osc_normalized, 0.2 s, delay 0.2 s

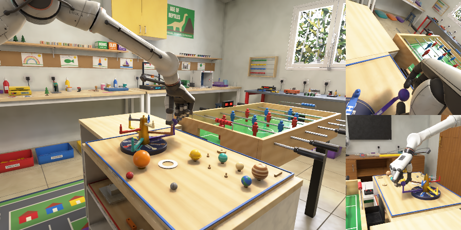R 817 59 861, -3 -2 -100, 86 50 -3, 23, tips 23 35 155, 24 96 156, 9 63 93, -14 59 81, -31 58 74. Base. Camera 292 -677 1101, 56 80 -21, 82 -57 2

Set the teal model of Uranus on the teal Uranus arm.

[0.000, -0.004, 0.038, 0.000, 0.000, 0.000, 0.65, -0.002, 0.007, 0.000, 0.000, 0.000, 0.000, 0.000, 0.004, 0.013, 0.001, 0.001, 0.010, -0.005, 0.006, 0.025, 0.000, 0.000, 0.000]
